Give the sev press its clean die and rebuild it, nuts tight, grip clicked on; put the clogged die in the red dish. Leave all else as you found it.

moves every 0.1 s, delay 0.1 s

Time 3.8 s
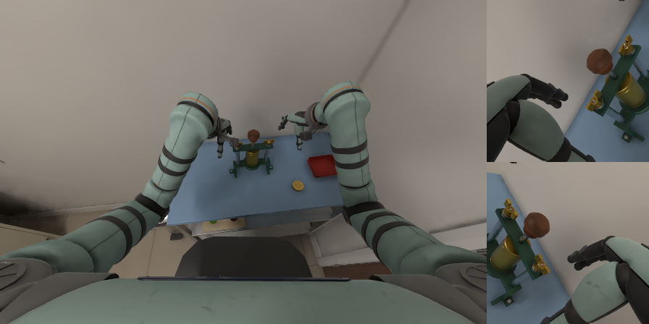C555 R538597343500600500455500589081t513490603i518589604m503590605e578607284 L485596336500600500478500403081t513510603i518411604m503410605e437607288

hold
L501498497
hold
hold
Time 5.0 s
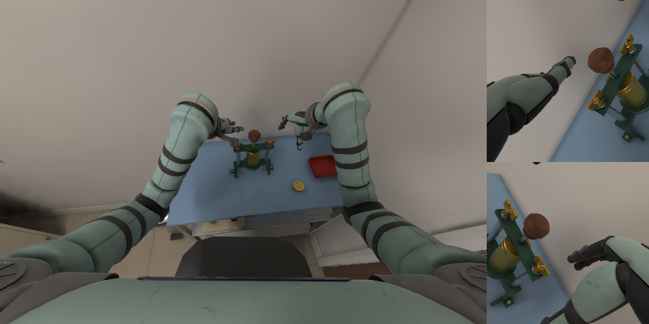C555 R538597342500600500455500589081t513490603i518589604m503590605e579607284 L486597336500600500478500403029t558421567i522383586m503377591e438607287

Lt495507506i493526518m500526514
Lt491519510i492554522m500569507
Lt484531508i495563515m501579478
Lt474537498i498547503m502555462
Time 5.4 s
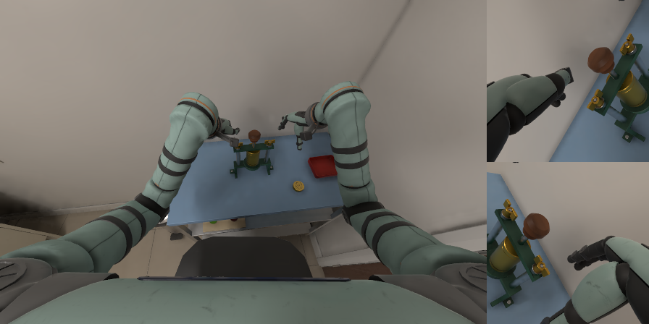C555 R538597342500600500455500589081t513490603i518589604m503590605e579607283 L486597336500600500478500403000t544428573i514420607m503426604e438607287

Lt479529494i500529497m502521467
Lt487517495i501514497m501505485
Lt493508497i501506499m500501494
Lt497502499i501503499
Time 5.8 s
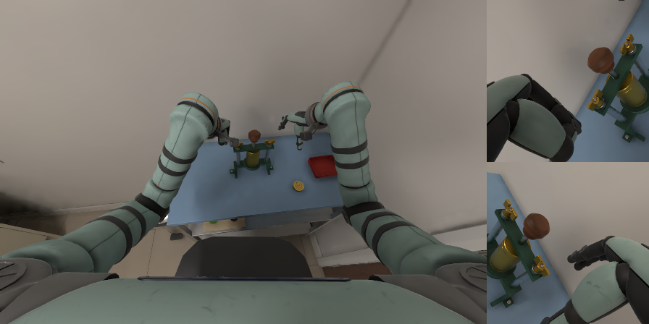C555 R538597342500600500455500589081t513490603i518589604m503590605e579607284 L486597336500600500478500403000t521461569i514458605m505463564e438607287

Rt509506502i500504498m500502500 Lt498501499
Rt536527499i501513494m500509498
Rt550553486i503524485m500518495
Rt537571469i504526482m500528488 Lt499500500
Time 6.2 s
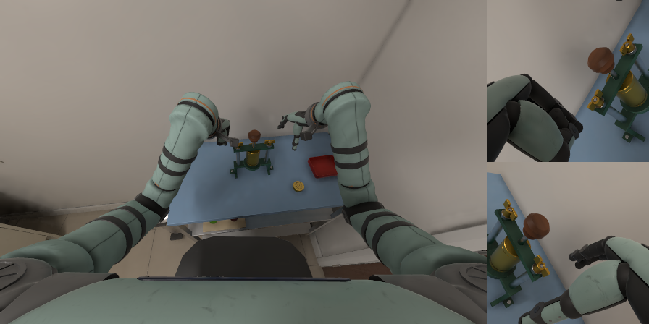C555 R538597342500600500455500589079t537504605i518596601m503596604e579607284 L486597336500600500478500403000t519463568i515461604m505463563e438607287

Rt500573460i504519483m500525486
Rt484549471m500517489
Rt488521487i501503497
Rt493505497i498497503m500499500
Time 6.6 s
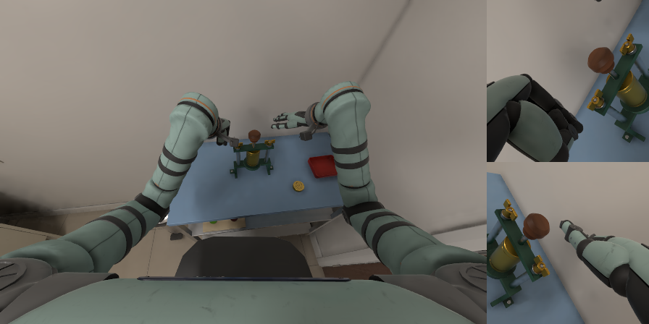C555 R538597342500600500455500589027t554582566i522617585m503625590e579607284 L486597336500600500478500403000t518463568i515461604m505463563e438607287

Rt497492506i493474518m500474514
Rt491480510i492446522m500432508
Rt482469508i495437515m501421479
Rt472463497i498453503m502444463
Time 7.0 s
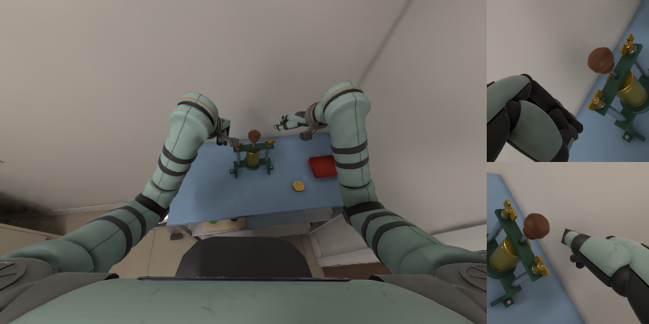C555 R538597342500600500455500589000t545571574i514580607m503575604e579607284 L486597336500600500478500403000t518463568i515461604m505463563e438607287

Rt479473495i500471497m501478469
Rt487485494
Rt494493497i501494499
Rm501499495
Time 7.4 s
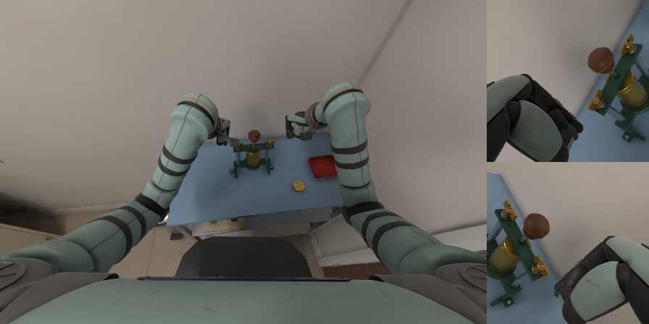C555 R538597342500600500455500589000t521539569i514543605m505537567e579607284 L486597336500600500478500403000t518463568i515461604m505463563e438607287

R498502502501500501500t498499499i500498499 L502502502501500499500e491497502
R495508506502500503500t499499499i500499500 L505507507502500498500e485497503
R492516511503500505500m500500499 L509515513504500496500e483499500
R489523515504500506500 L514522519506501494500
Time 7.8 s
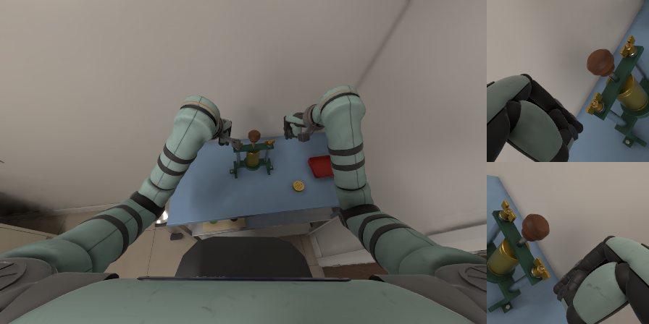C555 R536600345497600502455497589000t518538568i514541605m506536563e577608282 L488600339502600502478502403000t518463568i515461604m505463563e435606288

R487526518506499508500 L516526523507501493500
R487529519506499509500e497510485 L517528524508501493500
R491527515505500507500e507505488 L514527519507501494500
R495524509503500504500e507504490 L509524512505500495500
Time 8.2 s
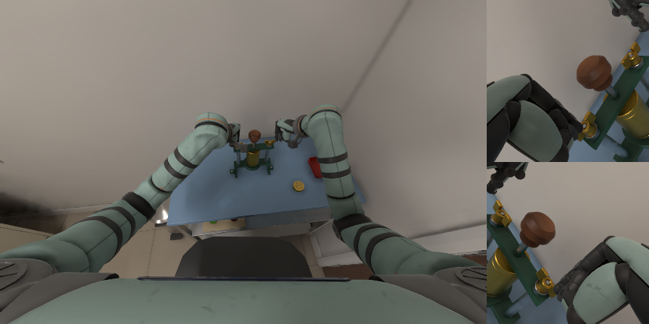C555 R531612353485599508455486588000t518537567i514540605m505536562e573614276 L495612349511599512477514404000t518463568i515461604m505463563e430607287

R497520504502500502500e503504491 L505520506
R498516500e500505492 L502517501
R502509501 L502510501
R505502504 L504503504
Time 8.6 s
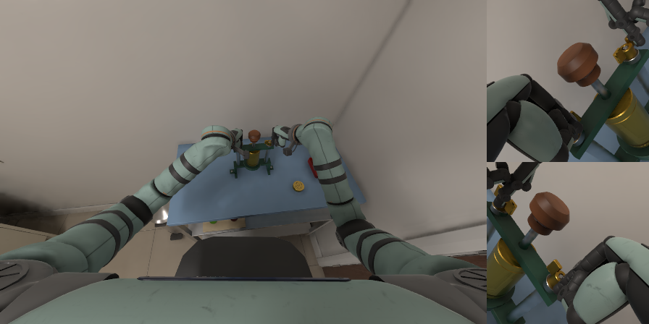C555 R530621355483598511455483588000t518537567i514540605m505536562e575615272 L497620352514598514478517404000t518463568i515461604m505463563e428608285

R504499506 L504499507
R502498507 L502498507
R500498507 L500498506i499499501
R499498507 L499499507
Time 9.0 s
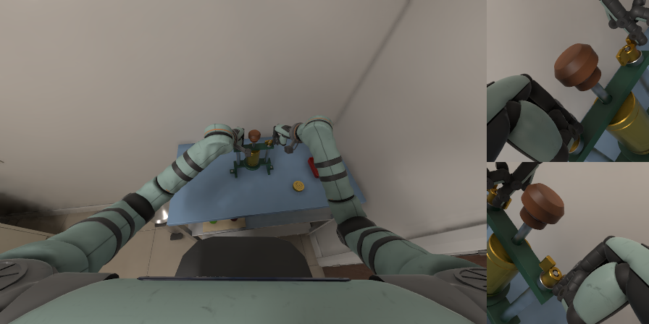C555 R531621358483598511455483588000t518537567i515538604m505536562e575615274 L499621355514598515478517404000t518463568i515463604m505463563e429607286

R499499509i499503501 L498499509i499497501
R498499510i499504501 L498499510
R493499510i499505502 L493499510
R487499508 L487499509i499495502
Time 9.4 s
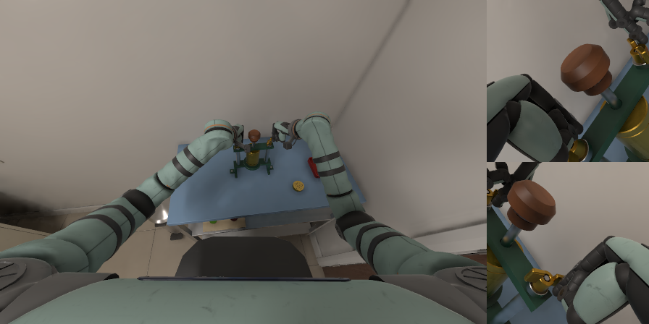C555 R531621362483598511455483588000t518537567i515537604m505536562e574613277 L498621358514598515478518404000t518463568i515462604m505463563e429606289

R482499503i499505502 L482499503i499495502
R480498496e494499502 L479498495
R483497487e504500498 L483498487
R490497480e507503493 L490498480i500499500
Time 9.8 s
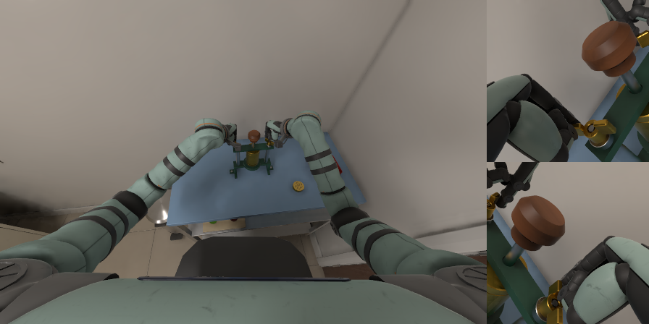C555 R524621362483598511456483588000t518537567i514543605m505536562e571612278 L491621359514598515478517404000t518463568i514455606m505463563e424606286

R500498479e507506489 L500498479i500503499
R507498482 L508498483i501505499
R507499489 L509498489
Li501506498
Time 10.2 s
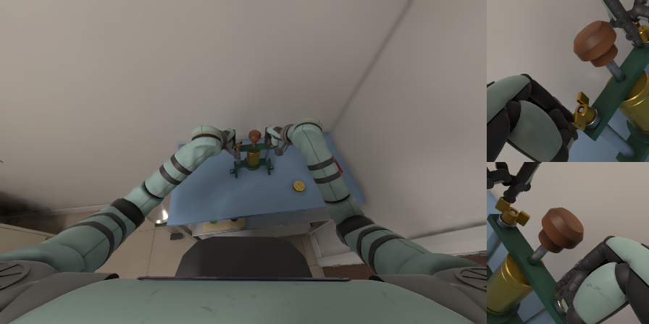C555 R524621355483598511456482588000t518537567i514545606m505536562e575614274 L491620352514598515478518404000t518463568i514455606m505463563e423608283

Ri501497499
Ri501496499 L501499499i500502499
R502499499 Li500502499
R506498497i500496499 L506499497i500503499
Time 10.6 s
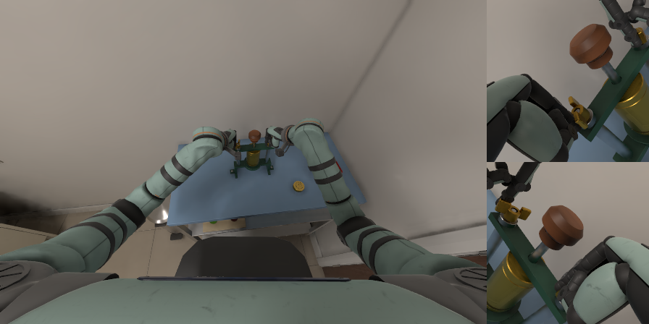C555 R524621355483598511455483588000t518537567i514544606m505536562e575615273 L492621351514598515478517404000t518463568i514458605m505463563e423609282

R511498496i500494498 L512498496e506498504
R516499500i501494498 L517498500
R519499506i501493498 L519498506i500503499
R516499513 L515499513i500502500
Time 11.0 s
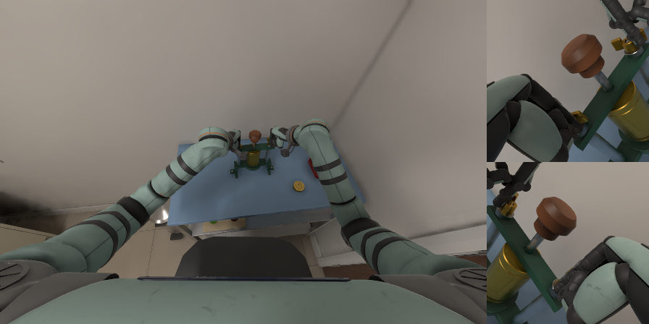C555 R529621355483598511455483588000t518537567i515540604m505536562e579615273 L496620352514598515478518404000t518463568i515463603m505463563e427608284

R508499521 L509499520
R496499521i500498499 L497499521i499497501
R484499517 L485499517i499496501
R477498505 L478499506i499495501
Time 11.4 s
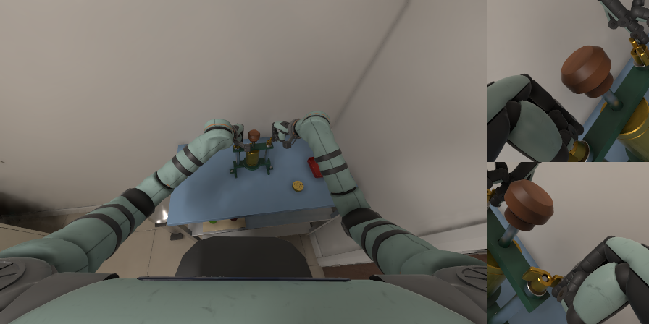C555 R529621363483598510455483588000t518536568i515535603m505536562e577611278 L497621360514598514478517404000t518463568i515464603m505463563e428605289

R476498493i500501500 L476498495i499494502
R482497482i500502501 L481498485
R492497475i499502501 L490498477
R505498476i499501501 L503498477
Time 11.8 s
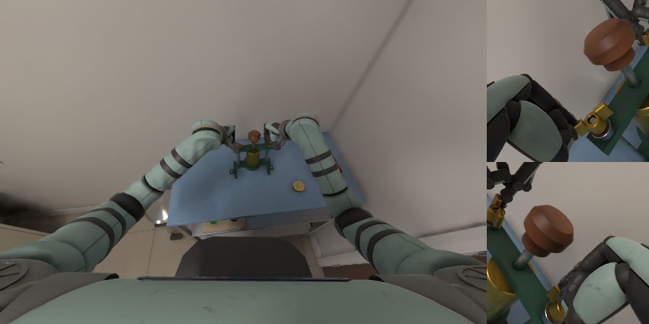C555 R522621359483598511456483588000t518537568i515538604m505536562e574612277 L490621356514598514478517404000t518463568i514458605m505463563e423606285

R516498482i499501500 L514498481
R522498494i500501500 L521498490
R523499506 L524499501i500501500
R517499516 L520499512e514492515
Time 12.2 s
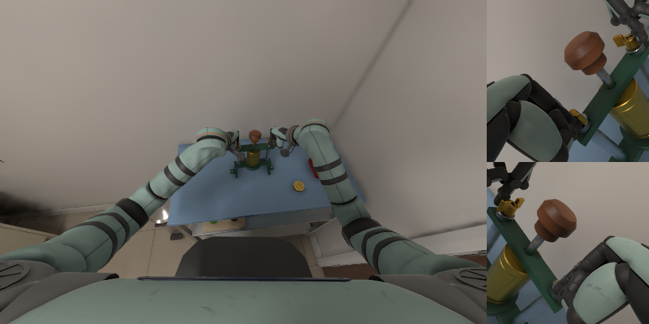C555 R529620355483598511455482588000t518537567i515539604m505536562e579614273 L495620351514598515478518404000t518463568i514459605m505463563e426609283

R508499522i499501500 L512499520i500499500
R495499521i499503501 L499498522
R483499516i499505502e483496513 L487498519i499498501
R477499504i499506502 L479499509
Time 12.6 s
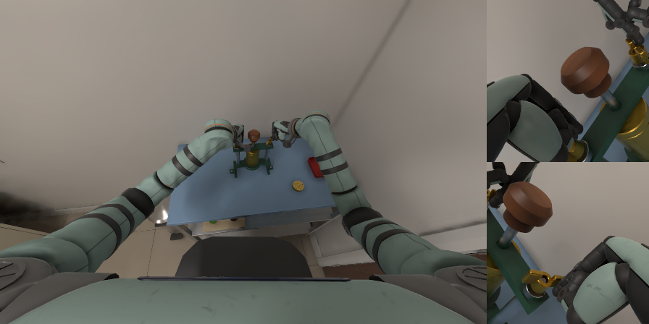C555 R529620363483598510455483588000t518537567i515537604m505536562e578611278 L497620359514598514478517404000t518463568i515462604m505463563e428605289

R476498492i499504501 L476499498
R483498481i499503501 L480498487i500498500
R493497475 L489497478i500498500
R506497478 L501497477
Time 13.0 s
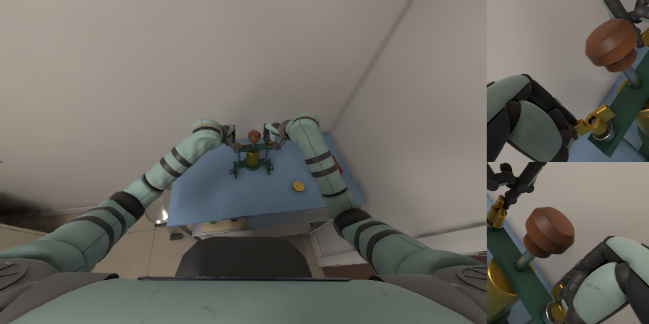C555 R522620359483598511456483588000t518537567i514544606m505536562e573612277 L490620357514598515478517404000t518463568i514458605m505463563e423605286

R517498484i500496499 L512498480i500502500
R523499495 L520499488i500503499
R524499506i500497499 L524498498
R517499516i500496499 L522498509i500502499
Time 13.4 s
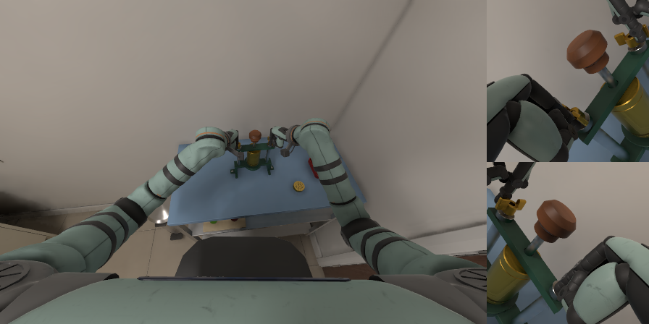C555 R529620355483598511455482588000t518537567i514543605m505536562e579615273 L495620351514598515478518404000t518463568i514458605m505463563e425608284

R508499523i500498499 L516499518i500501500
R495500522 L503500523i499500500
R484500516 L491500521i500501500
R477499504i499505502 L481499512i500501500
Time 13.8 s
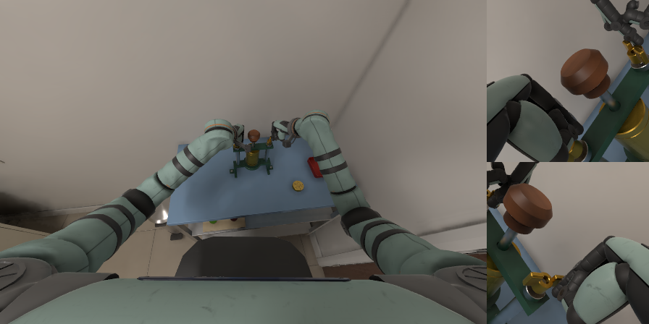C555 R529620364483598510455483588000t518537567i515535603m505536562e577611279 L498620359514598514478517404000t518463568i515464603m505463563e429606289

R476497492i499505502 L475498501e480498497
R484497481 L479498489i500499500
R494497475 L486498479i500499499
R507497477i500501500 L497497476i500500499
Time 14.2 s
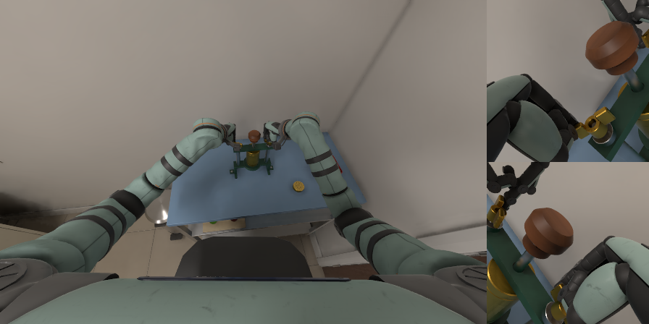C555 R523620359483598511455483588000t518537567i514543605m505536562e574612277 L490620357514598515478517404000t518463568i515462604m505463563e423605286

R517498484i500496499 L508498478i500500499
R523499496i501494498e510501494 L518499486i500500499
R523499508i501493498 L524499496i500500499
R516499517i500497499 L522499507
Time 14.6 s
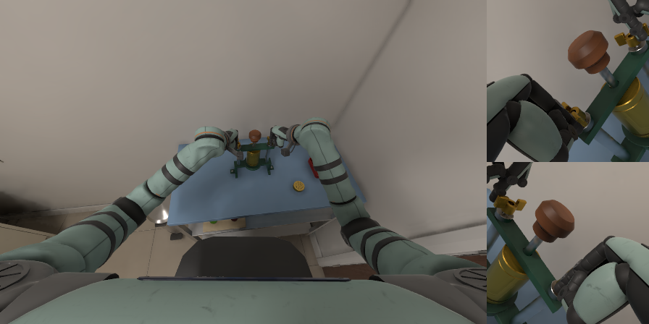C555 R529620355483598511455482588000t518537567i514541605m505536562e578614273 L494620351514598515478518404000t518463568i515462604m505463563e424608284

R507500523i500499500 L516499517
R494500521 L505498521
R482499514i500501500 L492499521
R477498501 L482499512
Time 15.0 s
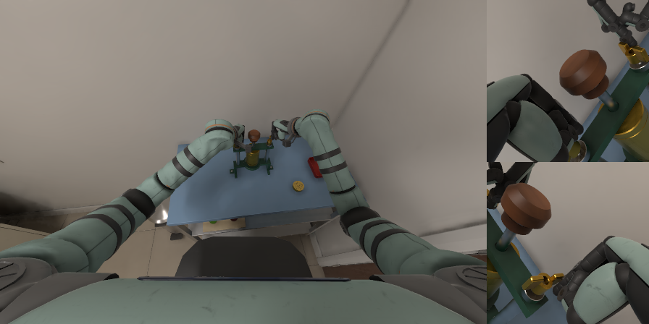C555 R529620363483598510455483588000t518537567i515538604m505536562e577611278 L498620358514598514478517404000t518463568i515463603m505463563e429606288

R478497489i500502501 L477497502
R487497480 L480497491i500499500
R497498475 L485498482e483503490
R509499479 L496498479
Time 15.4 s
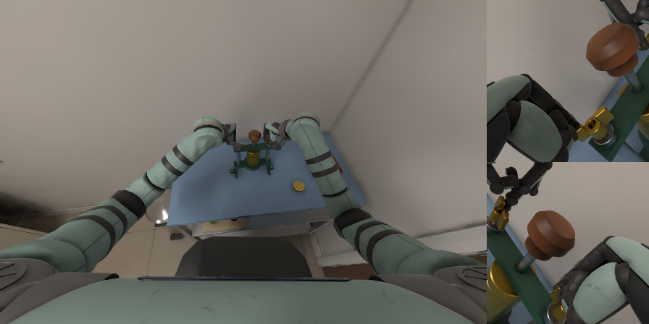C555 R523620358483598511455483588000t518537567i515541605m505536562e574612277 L491619358514598515478518404000t518463568i515463603m505463563e424605287

R518499487 L507499479
R521499497 L514500485
R518499506 L518499493
R512498510 L515499500
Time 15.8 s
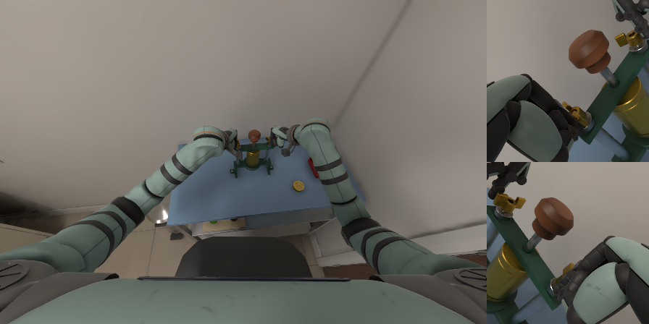C555 R528620355483598511456482588000t518537567i515541605m505536562e578614273 L492620351514598515478518404000t518463568i515463603m505463563e423608284

R506498509 L510499503
R501495503 L503495502
R499490498 L498489498
R498479497498500496500 L494478499497500503500
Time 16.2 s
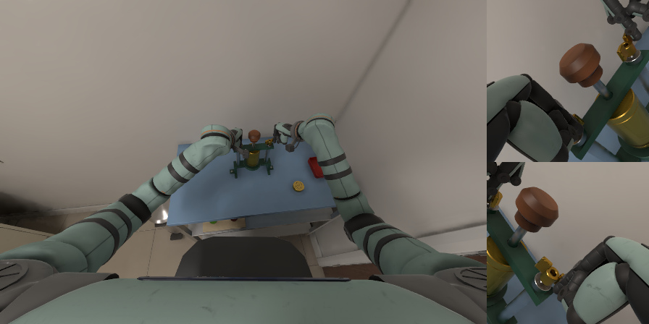C555 R532619358483598511455483588000t518537567i515540605m505536562e580613274 L497619352514598514478517404000t518463568i515463603m505463563e427607285

R498468500495501492500e494484527 L490469503493500506500
R497469503493501490500 L488470506491500508500
R497477504493500489500 L487477508490499510500
R498486502495500491500 L491486505493499507500
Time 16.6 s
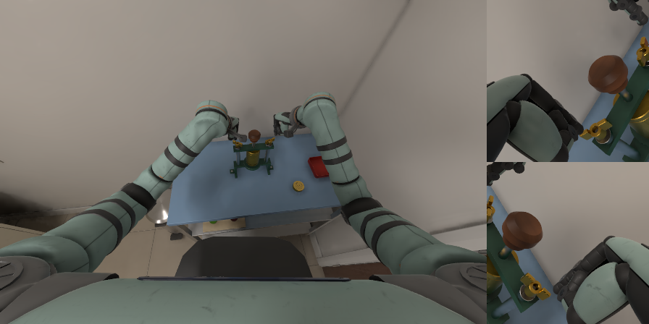C555 R531609358492600504455493589000t518537567i515540605m505536562e578607284 L493609353507600506477507403000t518463568i515463603m505463563e430603292

L496493500
R500497498
L500498498
Li499495502
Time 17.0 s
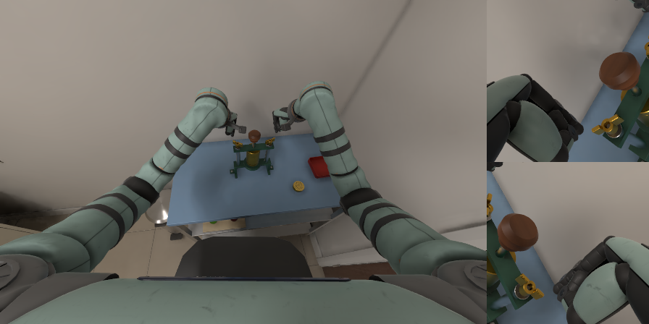C555 R531605358500600500455500589000t518537567i515540605m505536562e577603289 L490605354500600500477500403000t518463568i515463603m505463563e432599295

Lt500499504i499490503m500501501
Lt499503519i499480504m500498514
Lt497521534i501467503m499484532
Lt496541531i504460499m500457538
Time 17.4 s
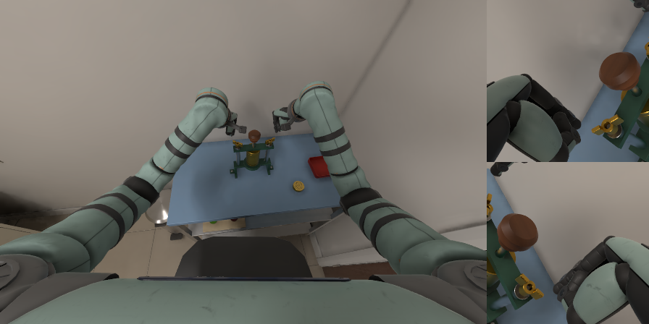C555 R531605359500600500455500589000t518537567i515540605m505536562e577603289 L490605354500600500477500403000t517463574i514455606m505464567e432599295

Lt497543517i504466497m500454527
Lt498527503i505479496m502468510
Lt499513498i503489497m501482500
hold
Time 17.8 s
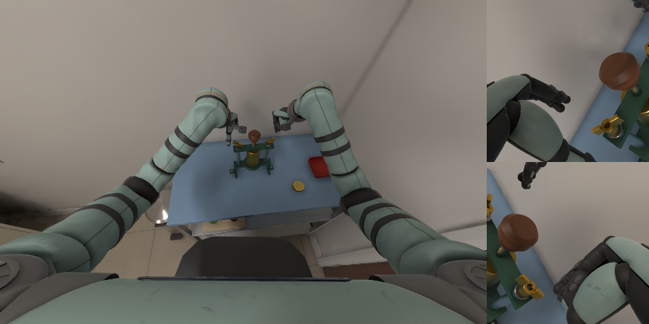C555 R531605358500600500455500589000t518537567i515540605m505536562e577603289 L490605354500600500477500403079t513507604i519414605m505417606e432599295

hold
hold
Rt499500504i499505501m500500502
Rt498495521i499520504m499503515
Rt496477535i501536502m499514532
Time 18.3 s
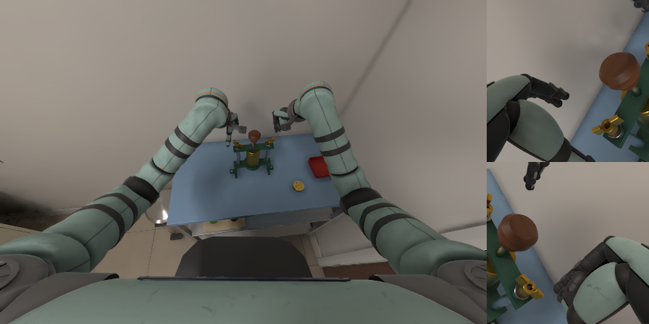C555 R531605358500600500455500589000t518537570i514542605m505536564e577603289 L490605354500600500477500403081t513510603i520411604m505410605e432599295

Rt496457530i504540499m500541538
Rt497460516i505531496m501549526
Rt499473502i503519496m501533510
Rt499488498i503510497m501519500
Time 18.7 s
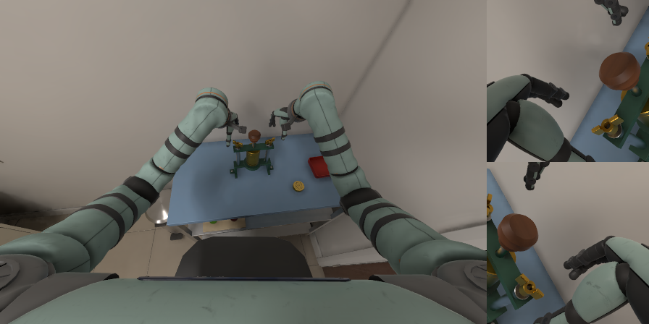C555 R531605358500600500455500589070t513497605i518582607m505578606e577603289 L490605354500600500477500403081t513510603i520411604m505410605e432599295

hold
hold
R497503499t500506501i500495501m500497500 L502503499500503500500t500498501i500503501m500503500
R494508499500501500500t500512501i500489501m500490500 L504508500500505500500t500492501i500508501m500509500
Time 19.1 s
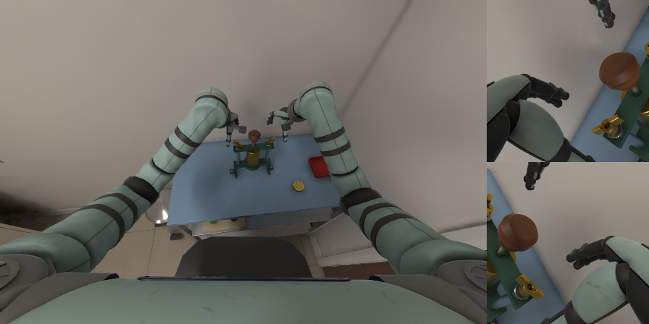C555 R531606359500600500455500589081t513490603i520588604m506589605e577603289 L491606354500600500477500403081t513510603i520411604m505410605e432599295

R493511500t500515501i500485501m500487500 L505511501500505500500t500488501i500512501m500512500
R493512500500501500500t500512500i500488500m500488500 L506512501501506500500t500489501i500511500m500512500
R493512499500502500500t500511500i500489500m500488500 L506511501501506500500t500491500i500510499m500512500
R494511499t500512500i500489500m500488500 L505511501500505500500t500495499i500511500m500512500
